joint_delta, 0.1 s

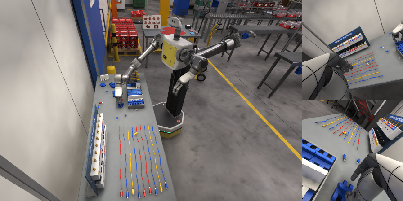R joints 56 6 -43 64 50 -62 -12, 726 104 60, 0 0 -100, 48 88 0, 17, tips 15 28 134, 16 74 135, 7 47 80, -11 43 71. L joints 49 140 -54 132 114 -36 15, 405 540 403, 0 0 -100, -100 0 0, 104, tips 9 10 133, 25 -112 135, 6 -113 135, -11 -113 131. Torso joints 818. Base. Camera 1056 1142 1066, -41 -61 -68, -86 51 5

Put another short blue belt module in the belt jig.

R495497498488500511491494t500504500i500495500m500500500r500500500 B500500500
